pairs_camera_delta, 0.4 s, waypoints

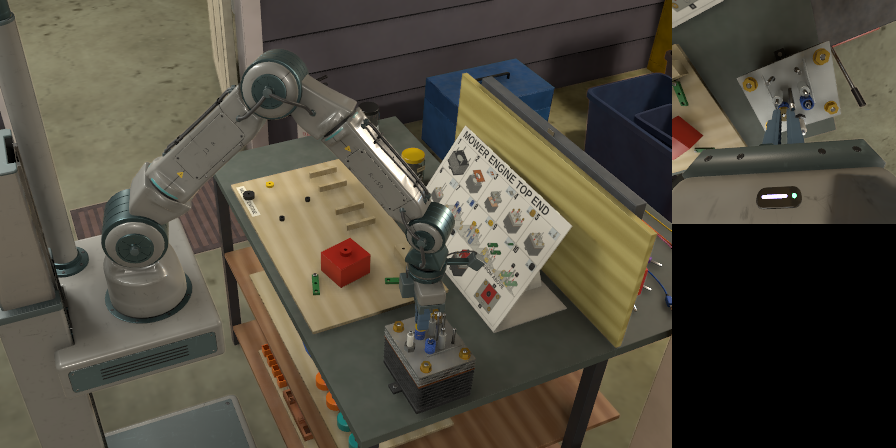R 161 181 1485, 0 78 62, 14 62 -77, 7. Base. Camera 1926, 0 -78 -62

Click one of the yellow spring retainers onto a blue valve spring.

position x=-1 y=+17 z=+13 rotation rx=+0.0 ry=-0.1 rz=+0.1 grip=+1 | base forward=+0 left=+0 turn_left=+0.0
